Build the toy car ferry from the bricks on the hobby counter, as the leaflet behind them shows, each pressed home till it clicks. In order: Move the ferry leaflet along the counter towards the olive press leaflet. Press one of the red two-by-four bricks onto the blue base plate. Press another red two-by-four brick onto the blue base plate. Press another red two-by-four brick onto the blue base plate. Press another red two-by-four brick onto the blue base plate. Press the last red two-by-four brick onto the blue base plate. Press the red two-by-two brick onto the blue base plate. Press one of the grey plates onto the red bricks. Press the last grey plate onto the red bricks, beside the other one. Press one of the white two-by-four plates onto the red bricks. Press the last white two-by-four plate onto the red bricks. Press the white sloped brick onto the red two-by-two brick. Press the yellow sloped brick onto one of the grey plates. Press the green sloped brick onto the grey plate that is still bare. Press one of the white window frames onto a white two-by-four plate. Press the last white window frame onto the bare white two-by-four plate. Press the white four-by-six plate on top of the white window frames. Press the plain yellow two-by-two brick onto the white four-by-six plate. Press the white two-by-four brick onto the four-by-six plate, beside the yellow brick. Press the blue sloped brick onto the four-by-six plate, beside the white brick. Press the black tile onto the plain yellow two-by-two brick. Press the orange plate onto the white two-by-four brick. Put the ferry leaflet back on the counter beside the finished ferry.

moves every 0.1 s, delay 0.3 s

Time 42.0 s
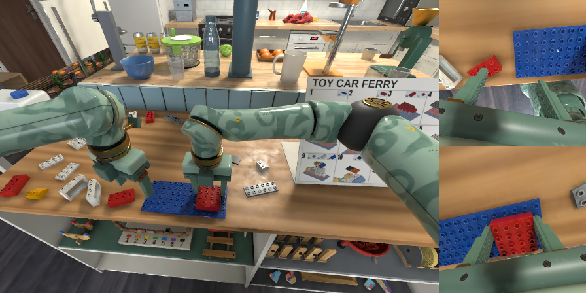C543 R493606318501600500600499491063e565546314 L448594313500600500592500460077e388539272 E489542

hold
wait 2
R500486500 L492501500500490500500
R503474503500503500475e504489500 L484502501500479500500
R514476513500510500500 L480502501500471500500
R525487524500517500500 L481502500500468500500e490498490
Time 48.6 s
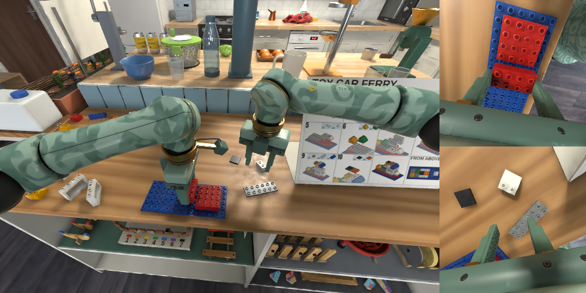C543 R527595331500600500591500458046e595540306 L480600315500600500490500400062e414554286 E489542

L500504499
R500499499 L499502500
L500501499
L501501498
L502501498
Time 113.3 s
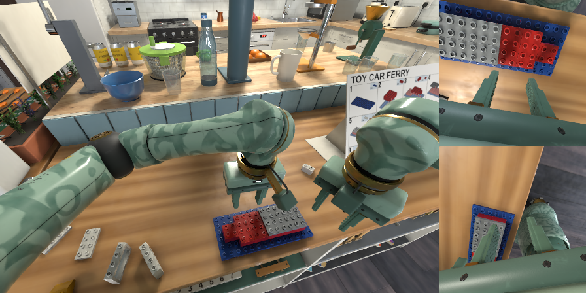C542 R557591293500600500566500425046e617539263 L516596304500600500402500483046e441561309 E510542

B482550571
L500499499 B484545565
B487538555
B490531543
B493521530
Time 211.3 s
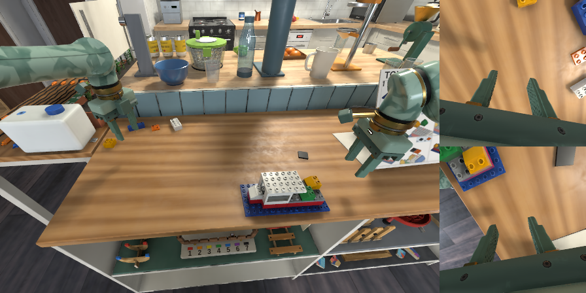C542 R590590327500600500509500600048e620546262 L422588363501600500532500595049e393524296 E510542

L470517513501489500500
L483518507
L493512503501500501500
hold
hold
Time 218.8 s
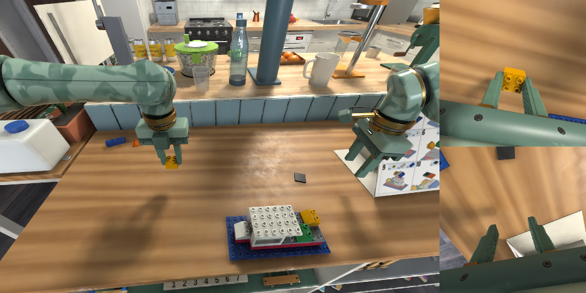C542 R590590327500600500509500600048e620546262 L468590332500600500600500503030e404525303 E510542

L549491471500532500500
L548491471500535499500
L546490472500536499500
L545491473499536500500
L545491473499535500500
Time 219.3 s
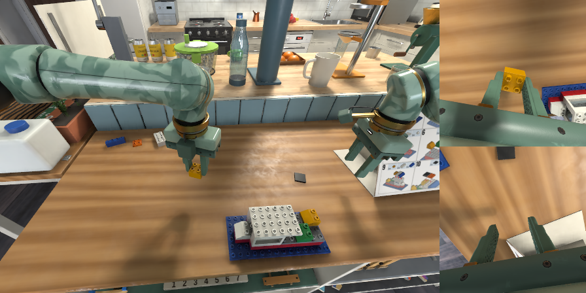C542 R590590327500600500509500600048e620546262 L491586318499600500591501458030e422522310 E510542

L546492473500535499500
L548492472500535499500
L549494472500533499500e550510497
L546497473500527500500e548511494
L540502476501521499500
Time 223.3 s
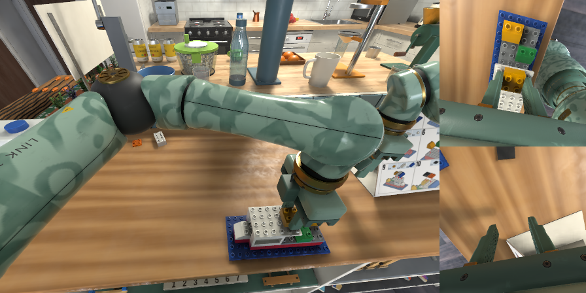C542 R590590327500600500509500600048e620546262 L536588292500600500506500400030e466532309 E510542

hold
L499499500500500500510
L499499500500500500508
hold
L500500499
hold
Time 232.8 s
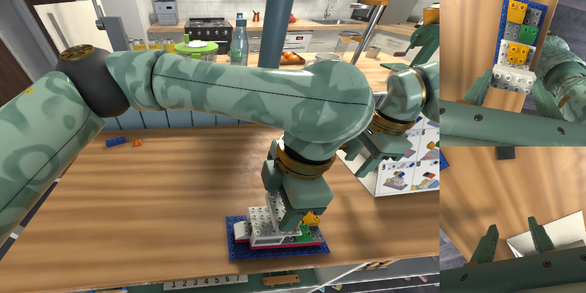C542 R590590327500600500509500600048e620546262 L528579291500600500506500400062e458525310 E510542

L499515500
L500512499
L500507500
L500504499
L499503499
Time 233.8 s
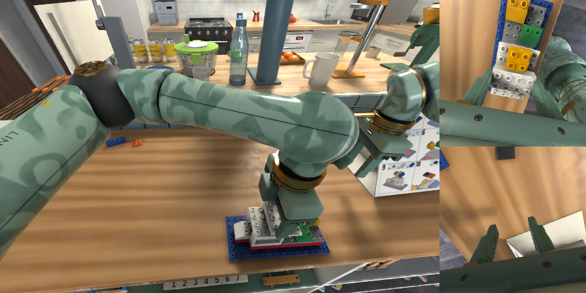C542 R590590327500600500509500600048e620546262 L528587291500600500506500400062e458530311 E510542

L499500502
hold
L499500499
hold
hold
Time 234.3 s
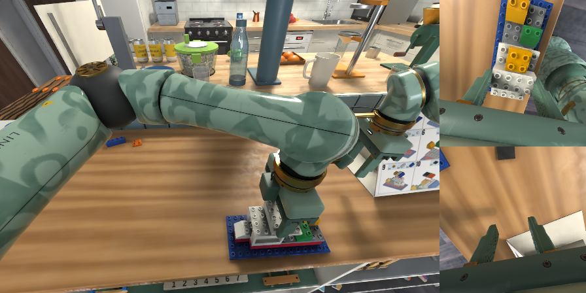C542 R590590327500600500509500600048e620546262 L528587292500600500506500400062e458531311 E510542

hold
L500503499
L500507499
L500511499
L499514499
L499513499
L499512499
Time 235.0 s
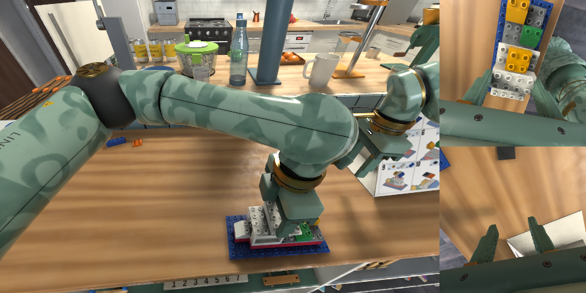C542 R590590327500600500509500600048e620547263 L529588292501600500506500400062e459531311 E510542

L499507499
L499501499
L500499499e501502500
L500498499
hold
L500499499500500500510
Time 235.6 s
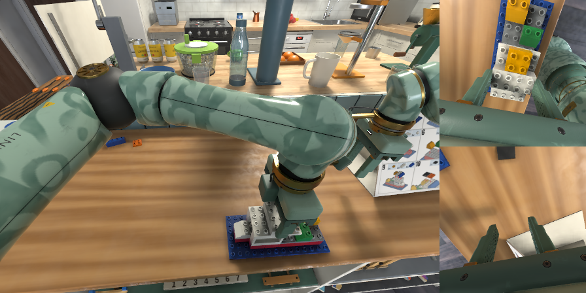C542 R590590327500600499509501600048e620546262 L528588292501600500506500400062e458531311 E510542

L500499499500500500508
hold
hold
hold
hold
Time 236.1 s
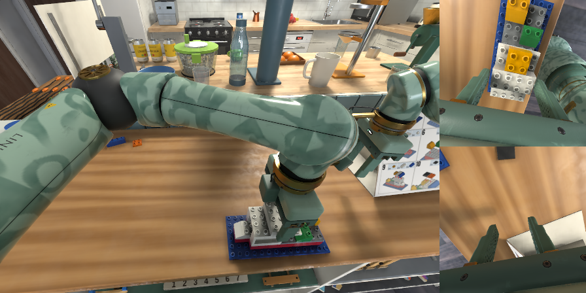C542 R590590327500600500509500600048e620546262 L528588291500600500506500400070e459532311 E510542

hold
hold
L499500499
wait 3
L499482500500498500500
L495465503500496500510
L478465514500491500500
L460476525500486500500
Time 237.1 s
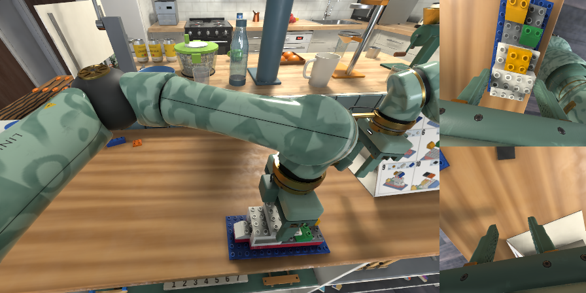C542 R590590327500600500509500600048e620546262 L528585291500600500507500400070e458529311 E510542

L449489533500482500500e444494504
L446498535500480500500
L445504536500477501500
L444506536500475501500
L444508536500474501500
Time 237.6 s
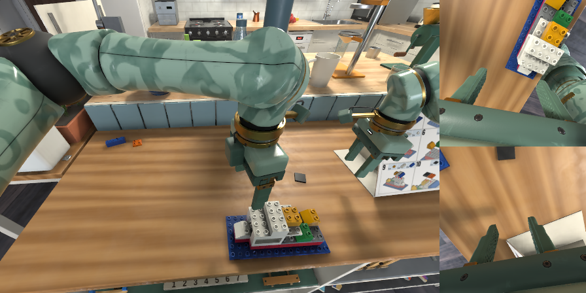C542 R590590327500600500509500600048e620546262 L508574305501600500533500406080e436521311 E510542

L444509536500473501500
L444508536500472501500
L444508536500471501500e461510485
L445508535500470501500
L444509535500470501500
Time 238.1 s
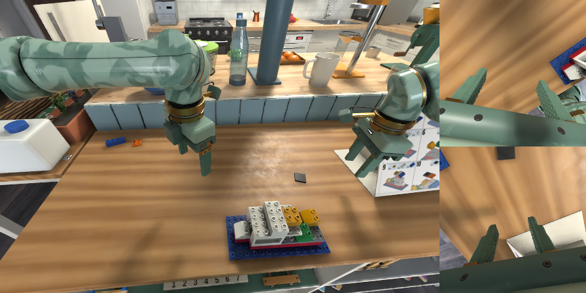C542 R590590327500600500509500600048e620546262 L479578324501600500573499432080e409524306 E510542

L444508536501471500500
L445508536501471500500
L445508536500472501500
L445508535500473501500
L445508535501475501500
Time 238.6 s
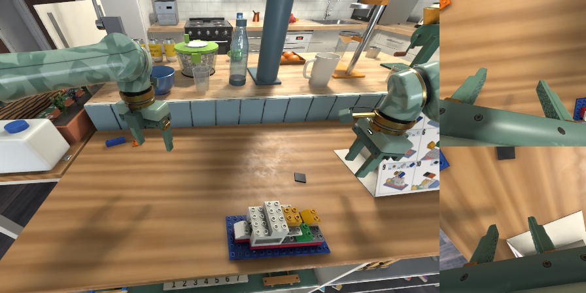C542 R590590327500600500509500600048e620546262 L450582344501600500598499480080e393528298 E510542

L445509535501476501500
L445510535501478501500
L447511535501480501500
L451513532501483501500
L457516528501487501500
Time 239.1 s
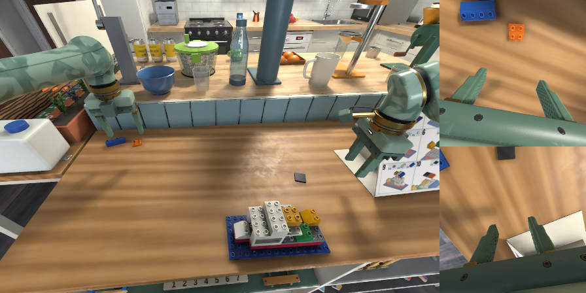C542 R590590327500600500509500600048e620546262 L421587363501600500597499525080e391532297 E510542

L469519519501493501500
L483520511501497501500
L493513505
hold
L499500500
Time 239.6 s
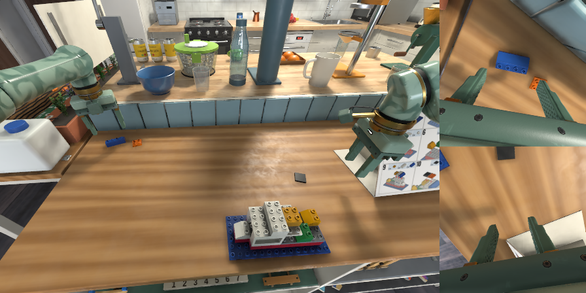C542 R590590327500600500509500600048e620546262 L402596375501600500590499544080e399538303 E510542

hold
hold
L501508500
L502516500
L501520500
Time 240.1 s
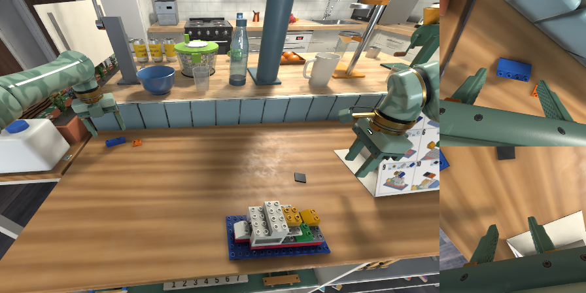C542 R590590327500600500509500600048e620546262 L402597376500600500590500544080e400539303 E510542

L500519500500501500500
L500514500
L501509500
L500504500
hold
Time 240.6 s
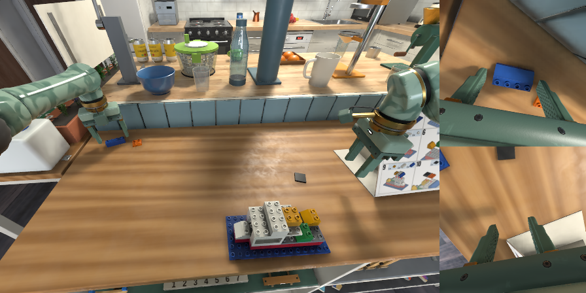C542 R590590327500600500509500600048e620546262 L402606376500600500590500543080e401543304 E510542

hold
L500499499500500501460
L500499499500500501460
L500499499500500500460
hold
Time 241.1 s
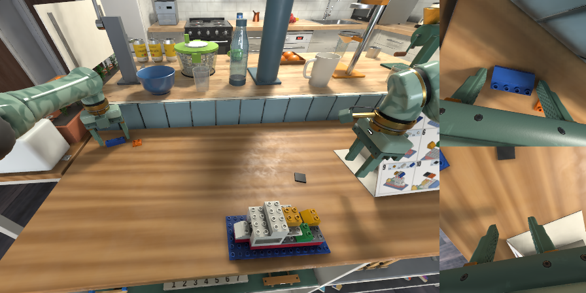C542 R590590327500600500509500600048e620546262 L402608376500600500590500543080e401544304 E510542

L500500499500500500460
L500500500500500500490
L500499500500500500490
L500499499500500500490
hold
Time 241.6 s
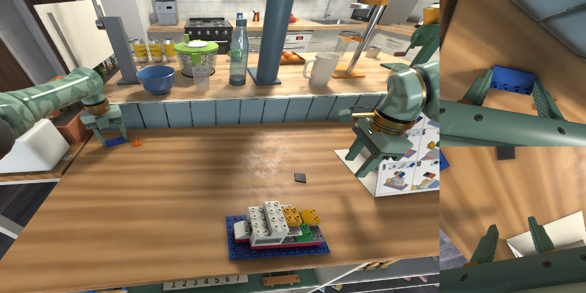C542 R590590327500600500509500600048e620546262 L402608376500600500590500543062e401544304 E510542

hold
hold
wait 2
L502482498500506500500
L507465495500514500500e491481495
L520462486500525500500e483479488
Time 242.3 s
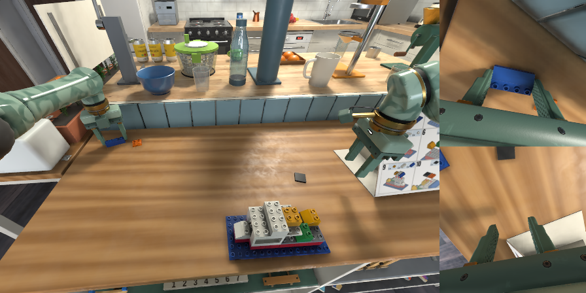C542 R590590327500600500509500600048e620546262 L402607376500600500590500543062e401544304 E510542

L532470476499534500500e479485484
L537479472499539500500e482491487
L537486473499540499500e488493491
L536490474498540499500e492498493
L534492475499540500500e495500496
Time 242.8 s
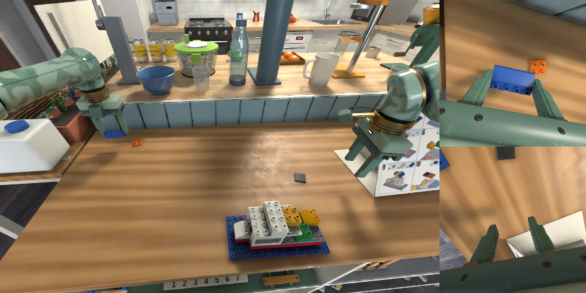C542 R590590327500600500509500600048e620546262 L414592368499600501600501496062e392536298 E510542

L532494477499540500500
L531494477499540500500
L530495478499540500500
L529495479499540500500
L528495479499540499500
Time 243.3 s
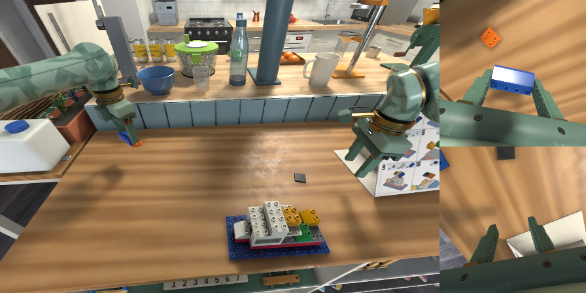C542 R590590327500600500509500600048e620546262 L432588355499600501571501429062e390536296 E510542

L527495479499539500500
L527495480499539500500
L527495481499539500500
L527495481500539500500
L527495480500540500500
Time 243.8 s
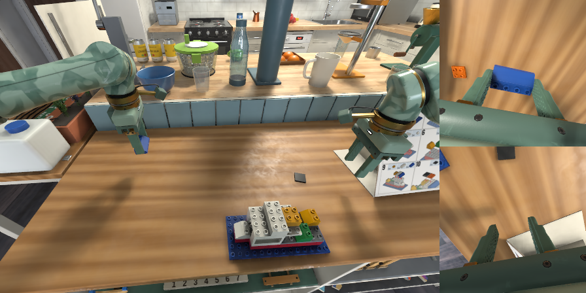C542 R590590327500600500509500600048e620546262 L446585344499600500504500400062e392537298 E510542

L526495480499539500500
L526495481499539500500
L526495481500539500500
L527495480500539499500
L527495480499539500500
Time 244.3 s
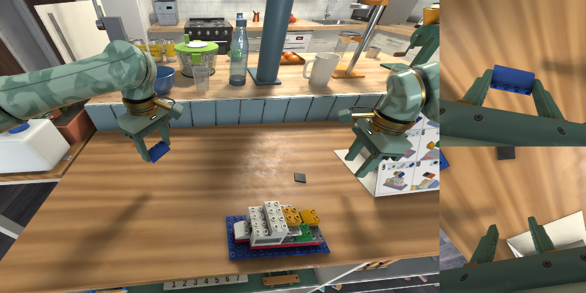C542 R590590327500600500509500600048e620546262 L461583334499600500436500423062e397538302 E510542

L527495480499539500500
L527495480500540500500
L527495480500540500500
L528495479500539500500
L529494479499539500500
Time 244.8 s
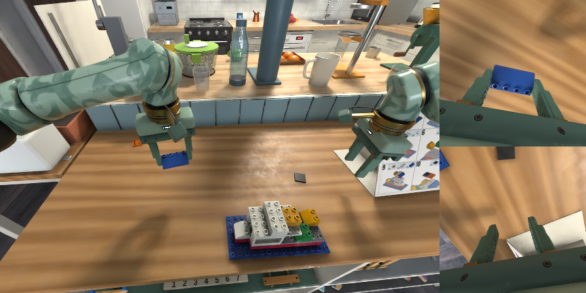C542 R590590327500600500509500600048e620546262 L475580323499600500401499487062e406540307 E510542

L530494478499539500500
L531494477500539499500
L532495476500539499500e533501508
L534494475500539500500e536498507
L537495473499539500500e540494505
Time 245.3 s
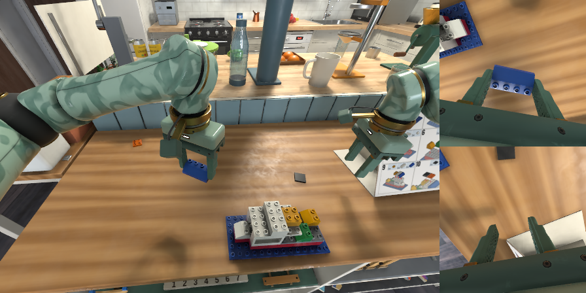C542 R590590327500600500509500600048e620546262 L491577312500600500418500557062e421542312 E510542

L540495471499539500500
L540498470500536499500e545499500
L539502471500531499500e543501497
L529509478500519499500
L518515486500509499500
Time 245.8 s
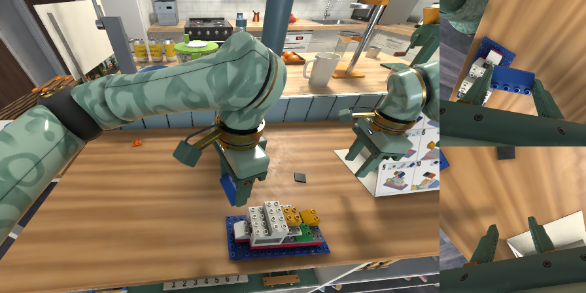C542 R590590327500600500509500600048e620546262 L511575297499600500476500597062e444540314 E510542

L508512494
hold
hold
hold
L500503500
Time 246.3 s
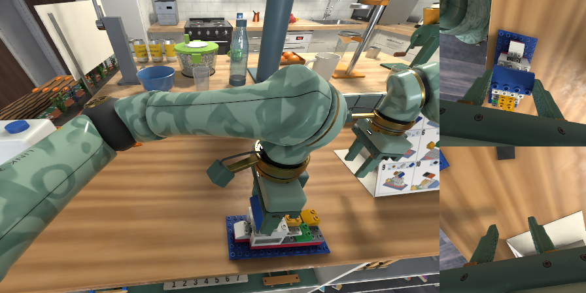C542 R590590327500600500509500600048e620546262 L520580291500600500495500600062e454544313 E510542

L501507500
L500511500
L500514500
L500512500
L500508499
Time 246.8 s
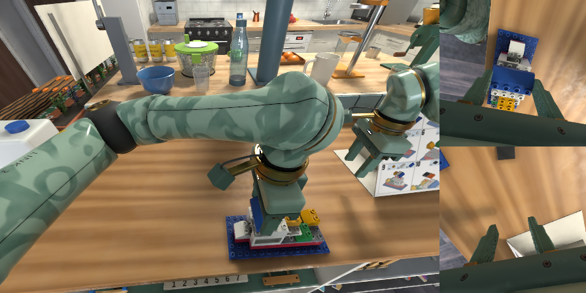C542 R590590327500600500509500600048e620546262 L520583291500600500494500600062e454547313 E510542

L499505499
L499503499
L500501499
L501501499
L502501499500501501500
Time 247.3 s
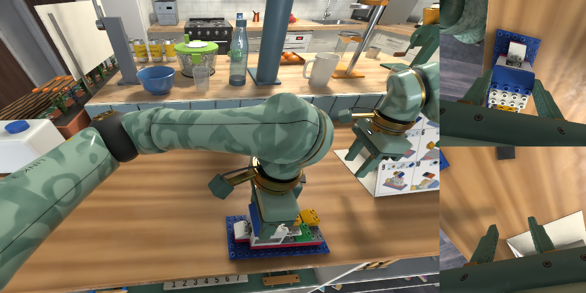C542 R590590327500600500509500600048e620546262 L520587291500600500494500600062e453551312 E510542

L502501500
L501501501
L499501502
L499501501
L499501499
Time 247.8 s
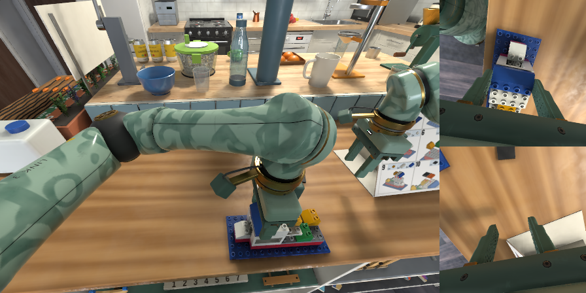C542 R590590327500600500509500600048e620547262 L521587291499600500495500600062e454551312 E510542

hold
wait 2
L499504499
L499508499
L499512499
L499515499
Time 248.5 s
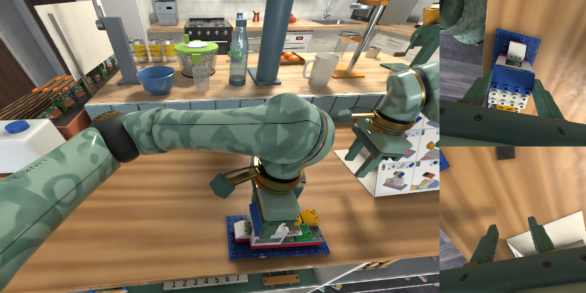C542 R590590327500600500509500600048e620546262 L520587291500600500495500600062e454551312 E510542

L499514499
L499513499
L499508499
L499503499
L499500499
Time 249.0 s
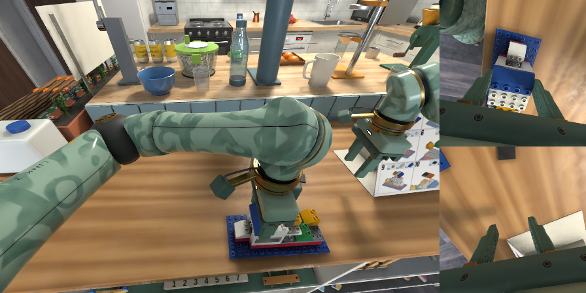C542 R590590328500600500509500600048e620547263 L521589292500600500495500600062e454552313 E510542

L499499499
hold
L500500499500500500510
L500500499500500500508
hold
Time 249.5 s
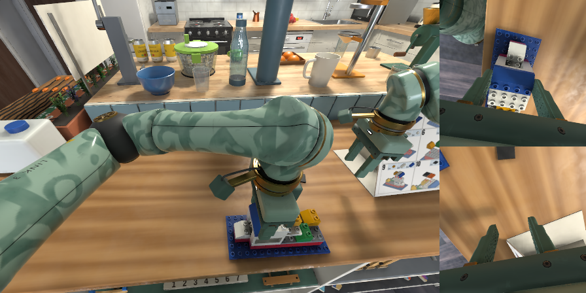C542 R590590327500600500509500600048e620546262 L520588291500600500495500600062e453551312 E510542

hold
hold
hold
R486502502500502500500 L500484501500497500500
R472504506500504500500 L500471505500492500475e500474503
R460505508500506500500 L499475516500481500500e497476502
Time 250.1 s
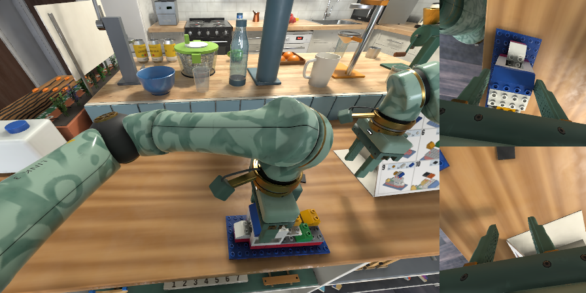C542 R590590327500600500509500600048e620546262 L520588291500600500495500600070e454551312 E510542

R456507509500508500500 L499487527500471500500
R458508509500507500500 L500495531500467500500
R464509507500506500500 L500499530500466500500
R474510505500505500500 L499500528501468500500
R482511503 L499500526501473500500
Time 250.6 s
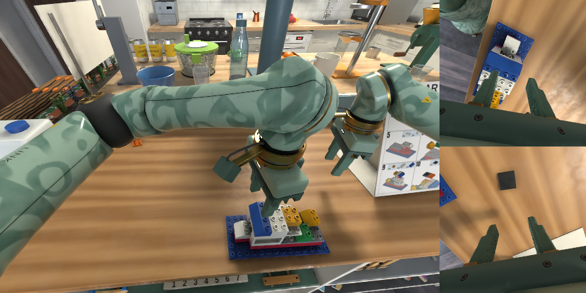C542 R572593331500600500519500598048e610550272 L520579300500600500463500593045e451540313 E510542

R491507501501501500500 L500500524501480499500
R497502500 L500501521501486499500
L500501512501492500500
L500500504
L500499500500500500500
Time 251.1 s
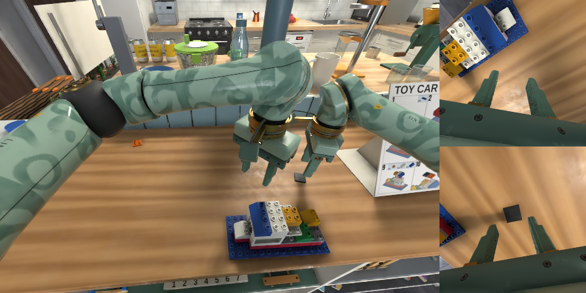C542 R562598333500600500525500597048e605553276 L520579314500600500423500564045e449537313 E510542

hold
R500501499
R500507499
R500514500
R499518500500499500500
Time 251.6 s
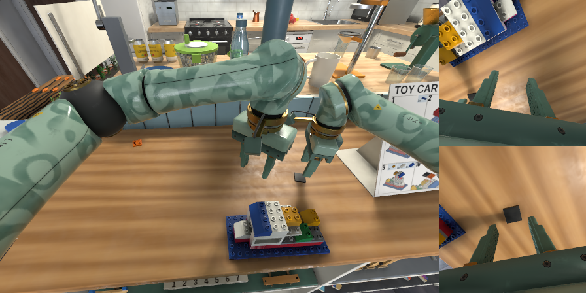C542 R562598333500600500525500597048e605553276 L520580316500600500421500561045e449537313 E510542

R499518500
R500516499
R500515499
R500509500
hold
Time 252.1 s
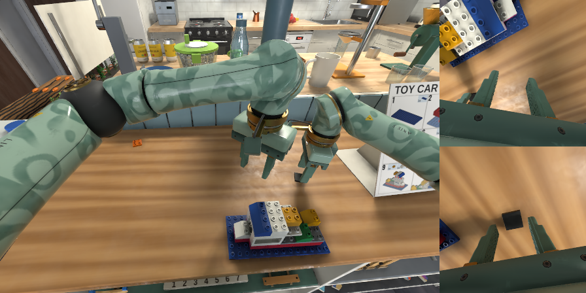C542 R562606333500600500524500597048e605558275 L520580316500600500421500561045e449537313 E510542

hold
R500499499500500500460
R500500499500500500460
R500500499500500500466
hold
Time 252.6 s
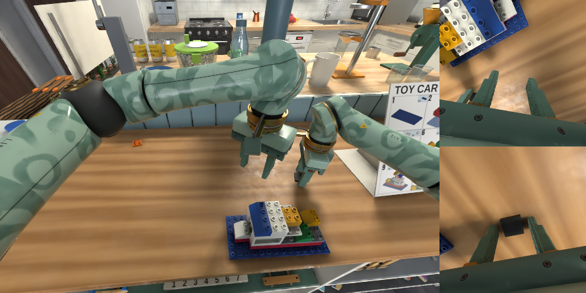C542 R562609333500600500524500597048e604560275 L520580316500600500421500561045e449537313 E510542

hold
hold
R499484499 L487505507500492500500
R498467497500498500500 L475510514500483500500
R492456489500496500500 L467513518500475500500
R487453480500494500500 L465514519500471500500
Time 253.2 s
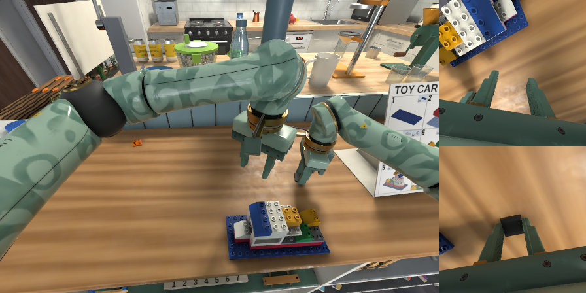C542 R562607333500600500524500597031e604558275 L518581317500600500418500557045e447537314 E510542

R483453472500493500500 L467513519500471500500
R479456467499492500500 L469513517500474500500e472507498
R477462463499491500500 L474510514501481500500e477508498
R474469459499490500500 L479508512501488500500
R471482454499491500500e498489502 L488504507
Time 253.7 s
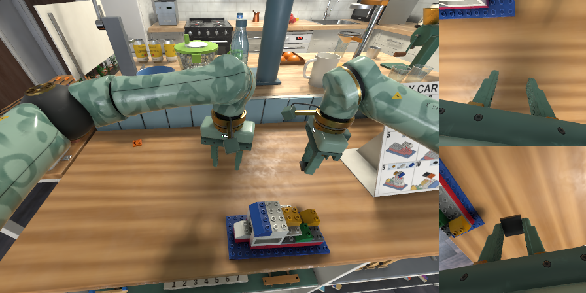C542 R555583322500600501513499599031e608545275 L501588328500600499401500512045e431540314 E510542

R470494452499492500500
R472502455499493500500 L500499499500500501500
R476507462499495501500
R483513474499497501500 L500500500500500500500
R491517485499498500500
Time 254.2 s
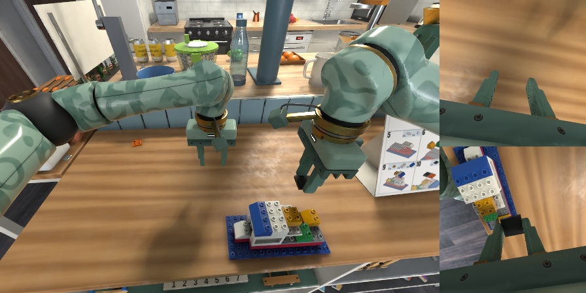C542 R540575299501600501498499600031e606541277 L496590331500600500400500501045e426541313 E510542

R496512494
L500499499
hold
R500500499
R500501499
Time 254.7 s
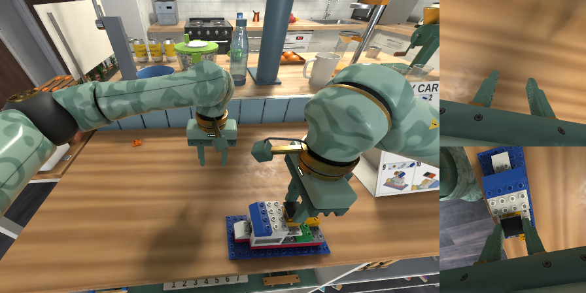C542 R536581292500600500495500600031e604546278 L496590331500600500400500501045e426541313 E510542

R501504500500499500500
R502507500
R502507501
R501505501
R499502500
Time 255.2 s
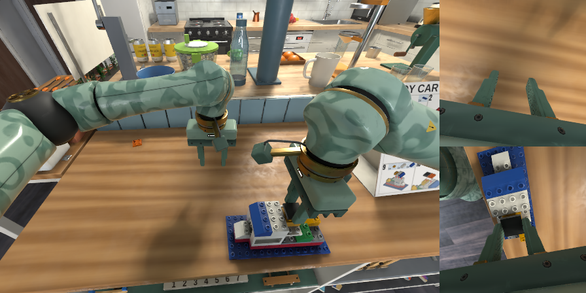C542 R536583292500600500494500600031e604547277 L496590331500600500400500501045e426541313 E510542

R498501498
R499501498
R501500498
R502500499
hold
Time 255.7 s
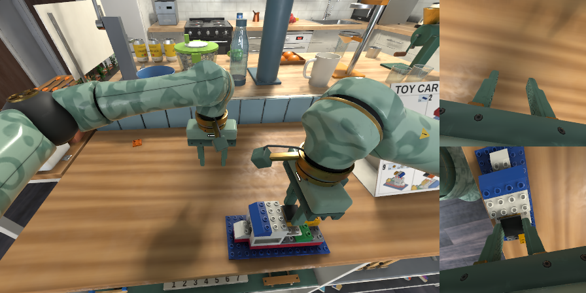C542 R536584292500600500494500600031e604548277 L496590331500600500400500501045e426541313 E510542

hold
R499501500
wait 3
R500504500
R500508500
R500510500
R500510500
